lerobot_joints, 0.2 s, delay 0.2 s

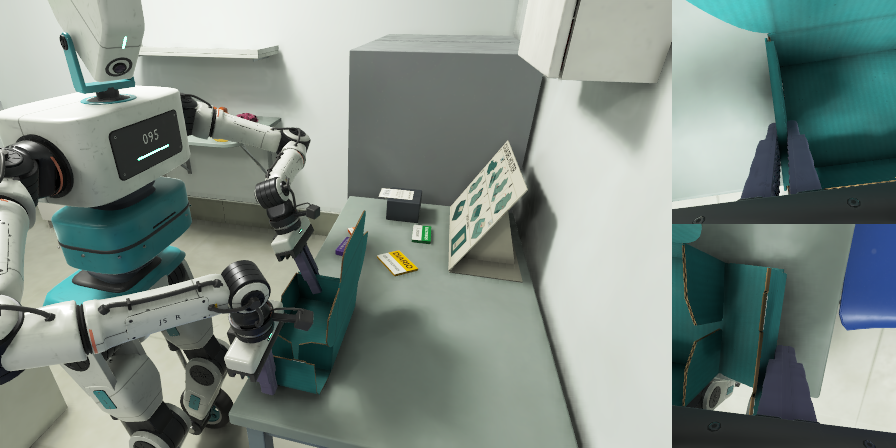R joints 66 49 -77 96 80 -80 46, 470 -218 32, 0 16 -99, -1 -99 -16, 0. L joints 69 29 -89 112 47 -85 83, 469 82 44, 39 0 -92, -1 -100 0, 9. Torso joints 376. Base. Camera 728 -693 650, -23 85 -47, 97 26 0
{"right_j1.pos": 65.8, "right_j2.pos": 48.7, "right_j3.pos": -77.4, "right_j4.pos": 96.3, "right_j5.pos": 80.1, "right_j6.pos": -79.5, "right_j7.pos": 46.0, "right_grip.pos": 0, "left_j1.pos": 68.7, "left_j2.pos": 29.5, "left_j3.pos": -89.0, "left_j4.pos": 111.5, "left_j5.pos": 46.7, "left_j6.pos": -85.2, "left_j7.pos": 83.1, "left_grip.pos": 7, "t1.pos": 375.9, "forward.pos": 0.0, "left.pos": 0.0, "turn_left.pos": 0.0}

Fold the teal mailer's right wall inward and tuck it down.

{"right_j1.pos": 64.3, "right_j2.pos": 51.7, "right_j3.pos": -73.1, "right_j4.pos": 96.8, "right_j5.pos": 87.5, "right_j6.pos": -76.2, "right_j7.pos": 41.7, "right_grip.pos": 0, "left_j1.pos": 68.2, "left_j2.pos": 29.4, "left_j3.pos": -89.1, "left_j4.pos": 110.3, "left_j5.pos": 47.3, "left_j6.pos": -84.3, "left_j7.pos": 82.5, "left_grip.pos": 3, "t1.pos": 375.4, "forward.pos": 0.2, "left.pos": 0.0, "turn_left.pos": 0.0}
